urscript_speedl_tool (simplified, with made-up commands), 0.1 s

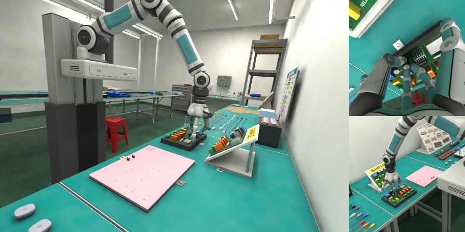R 123 237 724, 0 100 1, -87 -1 50, 15, tips 0 -15 146, 98 -32 140, 9 13 146, -10 13 146, -105 -34 136. Base. Camera 275, 2 22 98, 100 -9 0

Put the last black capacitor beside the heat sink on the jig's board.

speedl(in_tool([-0.001, 0.000, 0.010, 0.00, 0.00, 0.00]), a=5)
rq_move(254)
set_thumb([0.000, 0.000, 0.000])
set_index([0.000, 0.000, 0.000])
set_middle([0.000, 0.000, 0.000])
set_ring([0.000, 0.000, 0.000])
set_little([0.000, 0.000, 0.000])
set_base([0.000, 0.000, 0.00])
